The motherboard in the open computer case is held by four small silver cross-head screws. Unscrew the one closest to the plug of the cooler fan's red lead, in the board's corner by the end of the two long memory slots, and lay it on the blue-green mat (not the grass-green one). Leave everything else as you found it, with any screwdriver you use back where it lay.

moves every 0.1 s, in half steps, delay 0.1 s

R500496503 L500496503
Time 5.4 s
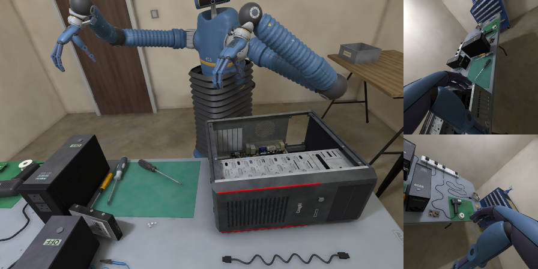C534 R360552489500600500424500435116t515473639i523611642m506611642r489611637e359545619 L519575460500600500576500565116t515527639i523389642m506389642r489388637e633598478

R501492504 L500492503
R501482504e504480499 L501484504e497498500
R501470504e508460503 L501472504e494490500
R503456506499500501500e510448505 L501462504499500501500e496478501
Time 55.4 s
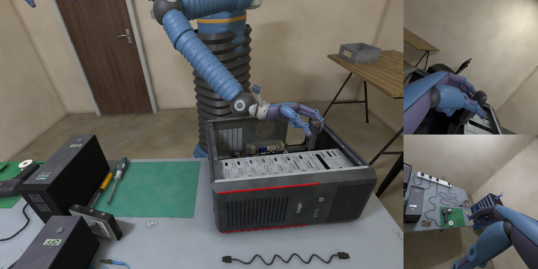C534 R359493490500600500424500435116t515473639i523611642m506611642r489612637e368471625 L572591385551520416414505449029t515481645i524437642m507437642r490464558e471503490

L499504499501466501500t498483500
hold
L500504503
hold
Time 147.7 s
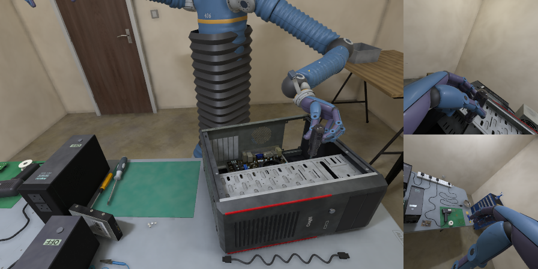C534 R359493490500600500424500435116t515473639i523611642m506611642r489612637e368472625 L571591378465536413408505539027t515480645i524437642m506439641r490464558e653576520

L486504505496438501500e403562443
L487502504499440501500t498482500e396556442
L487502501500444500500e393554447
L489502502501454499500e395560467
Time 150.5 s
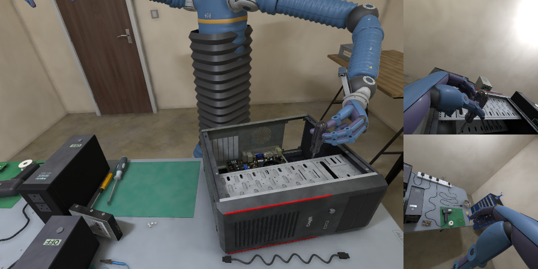C534 R360493490500600500424500435116t515473639i523611642m506611642r489612637e367472626 L574589377407534487488505599028t514481645i523438642m507439641r490464558e668535513

R500496503 L507500490500558500500e445476418
L504496496500542500500
L503492500500522500500t503485500i499509497m499507497
L501492504
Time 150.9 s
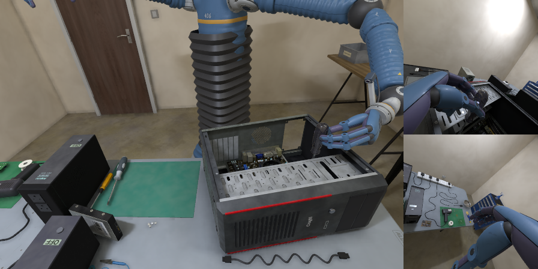C534 R360493489500600501424500435116t515473639i523611642m506611642r489612637e367472626 L575590376407534517520505598028t514481645i523438642m507439641r490464558e659530501

hold
Lt501486501
Lt501487501i499508497m500506498
Lt501488501
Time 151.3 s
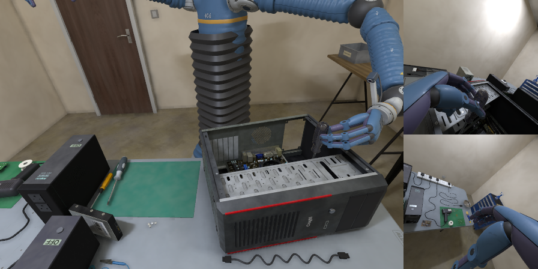C534 R359493490500600500424500435116t515473639i523611642m506611642r489612637e367472626 L575590377408534517520505598028t515481645i523437642m506439641r490464558e659530501

L499496501t502486500
L496494501t502483500i499510497m500508497
L494492500t502482500
L494494500
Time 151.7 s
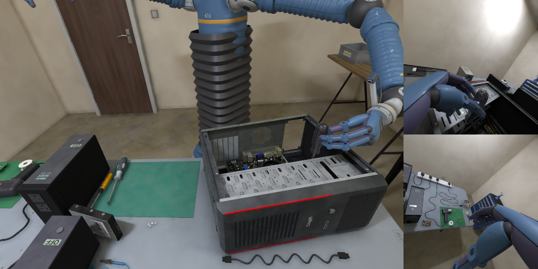C534 R360493489500600500424500435116t515473639i523611642m506611642r489612637e367472626 L574590376408534517520505598027t515481645i524438642m507439641r490464558e659530500

L494496500t501484501m499507497
L497498503t501486501i499509497
L498500504t501487500
L501500504t502484500
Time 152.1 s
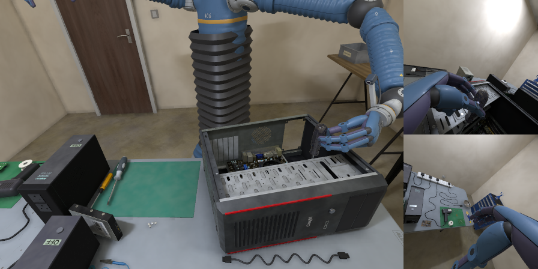C534 R359493489500600500424500435116t515473639i523611642m506611642r489612637e367472626 L574591375408534517520505598027t514481645i524438642m506439641r490464558e658530499

L501498504t502480500i498511496m500509496
Lt502481500
Lt502482500i498510496m500508496
hold
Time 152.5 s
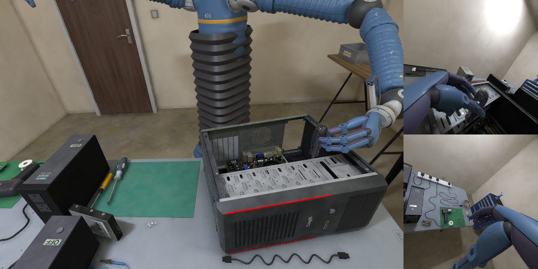C534 R359493489500600500424500435116t515473639i523611642m506611642r489612637e367472626 L574591375407534517520505598027t515481645i523438642m506439641r490464558e658530499

hold
L500490506
L500486506
L501486507
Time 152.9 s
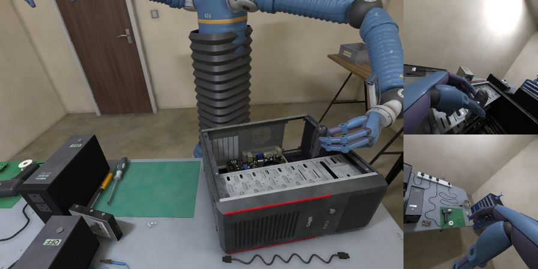C534 R359493489500600500424500435116t515473639i523611642m506611642r489612637e367472626 L574590375407534517520505598027t515481645i523438641m506439641r490464558e658530499

L503490509t501481500i499511496
L504496507
L503498506
L501500504
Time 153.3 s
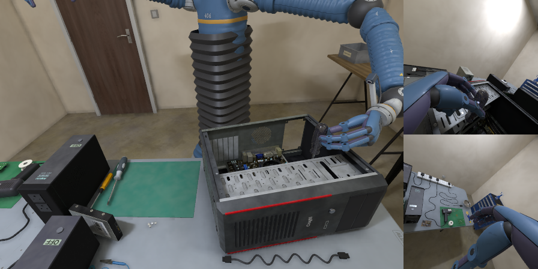C534 R359493489500600500424500435116t515473639i523611642m506611642r489612637e367472626 L574590376407534517520505598027t514481645i524438641m506439641r490464558e659530500

L498500504
L498498504
hold
hold
L501490504
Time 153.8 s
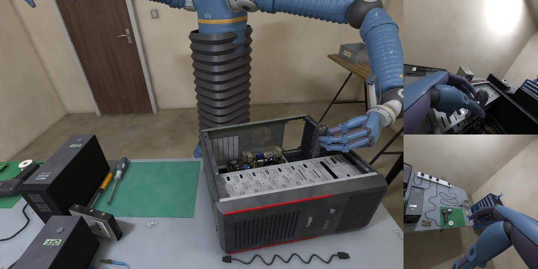C534 R359493489500600500424500435116t515473639i523611642m506611642r489612637e367472626 L574591376407534517520505598027t514481645i524438641m507439641r490464558e658531499

L501486504
L501488507
L501492510
L503494509
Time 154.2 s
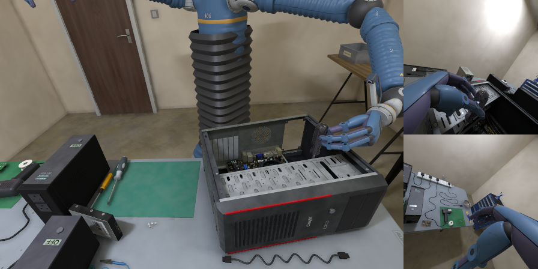C534 R359493489500600500424500435116t515473639i523611642m506611642r489612637e367472626 L575590376408534517520505598027t514481645i524438641m507439641r490464558e659530500

L501496504
L501500504t503482500m499508497
L498500504
hold
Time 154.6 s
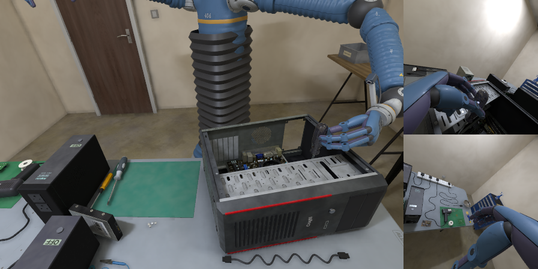C534 R359493489500600500424500435116t515473639i523611642m506611642r489612637e367472626 L575591376408534517520505598027t514481645i524438641m506439641r490464558e659531500

L501496504
hold
hold
L495498510500488497500
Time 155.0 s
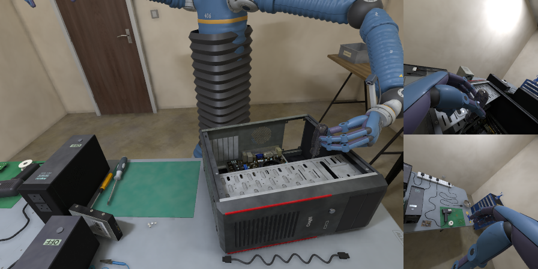C534 R359493489500600500424500435116t515473639i523611642m506611642r489612637e367472626 L575591376407534517520505598027t515481645i524438641m506439641r490464558e659531500

L491500514500472494500
L491500520500452494500
L489500521500438494500
L491498520500432494500t499482500
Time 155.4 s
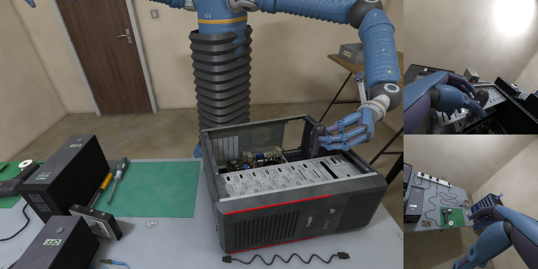C534 R359493490500600500424500435116t515473639i523611642m506611642r489612637e367472626 L573591377407537494495505600027t516481645i524438641m506440641r490464558e667535513

L488498517502430496500
L487500515501432499500e493614554
L488502514500436500500e470636544
L490502512500436500500e452636528
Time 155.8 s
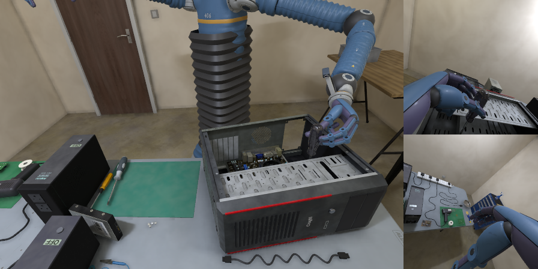C534 R359493489500600500424500435116t515473639i523611642m506611642r489612637e368472625 L572591377422539451448505586027t516480645i524438641m506440641r490464558e668555525

L487502512499434501500e438624507
L484502512499430501500e423610485
L484502509499430501500e413594466
L484502507499434501500t498482499e407578453
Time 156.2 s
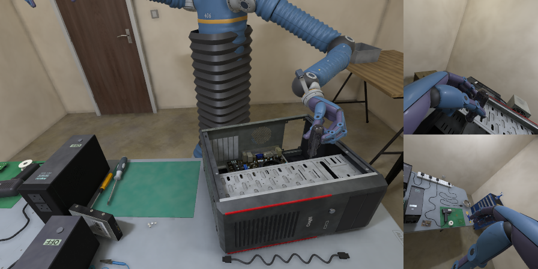C534 R359493490500600500424500435116t515473639i523611642m506611642r489612637e368472625 L571591378454538420414505551027t516480645i524438641m506440641r490464558e653578523

L486502505497436500500e400570446
L486502505497436500500e392562440
L486502502497438500500t497484500m500506498e393542433
L487502501499446501500t497486500i498509497m500505498e397540446
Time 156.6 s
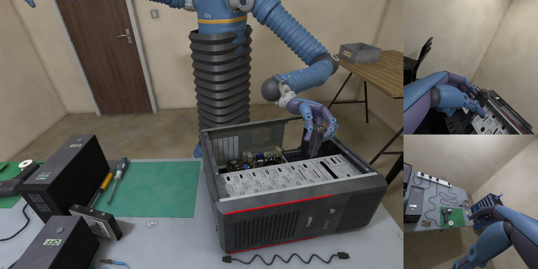C534 R359493489500600500424500435116t515473639i523611642m506611642r489612637e368472625 L571591378495536407400505507027t516480645i524437641m506439641r490464558e633590512

L490500501500458500500t497488501i498508498m500504499e401548467
L493500501500476500500t498490500e430540486
Lt498491500i499508497
Lt499491500
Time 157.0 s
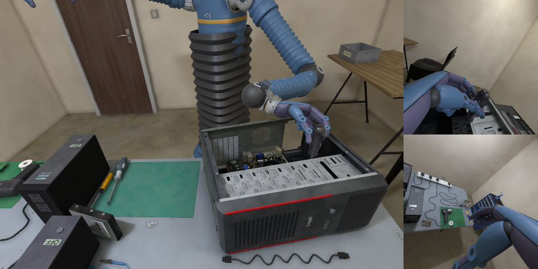C534 R359493489500600501424500435116t515473639i523611642m506611642r489612637e368472625 L570591377518535408402505482027t514480645i523437642m506439641r490464558e620597508

L501500504
Lt499491501i499506498m500503499
L500492503e486508500
L499484501e481514504
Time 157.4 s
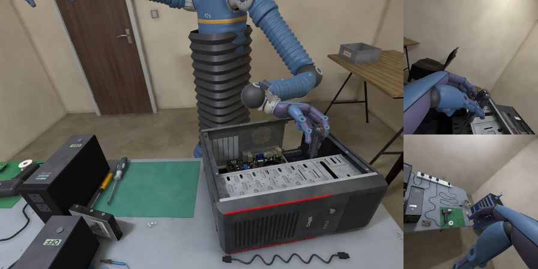C534 R359493490500600500424500435116t515473639i523611642m506611642r489612637e368472625 L570591378518535408402505482027t514481645i524438641m506440641r490464558e620597508

L501482501500510500500t500488500i499508497e495518518
R500496506 L506484503500526500500t502485500i498509497m500506498e523512533
L511492506500544500500t503484500e540524566
L515492505497560500500i498510497m500508498e563514581
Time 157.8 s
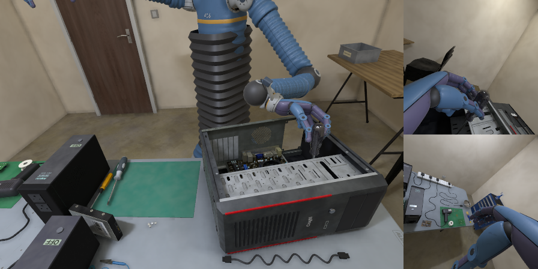C534 R359493489500600501424500435116t515473639i523611642m506611642r489612637e368472625 L570589377506536407400505495026t512480645i523438641m506439641r490464558e624601516

L518494505497570500500t503486500i499510497m500507498e597480577
L517492501497574500500t503487500m500506498e620440557
R501498501 L516494499500572500500t503488500i499508497m500505498e620418541
L516496496500570500500t502490501i499507498m500504499e610402523
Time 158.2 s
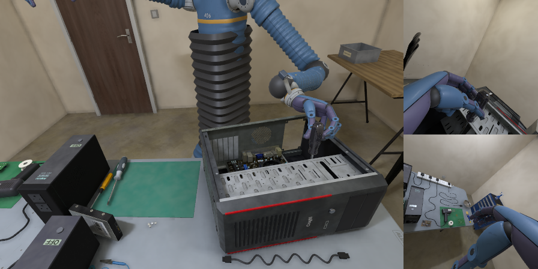C534 R359493490500600500424500435116t515473639i523611642m506611642r489612637e368472625 L571589378461535415410505544026t514481644i524439641m506440642r490464558e646591530

L514494495499568501500t502493501i499505499m500502499e599386506
R498496504 L513492496499562501500t501494501i499504499e582376488
L514492495500556500500e567368470
L514492492500552500500t501492500i499505498r500501500e552358454
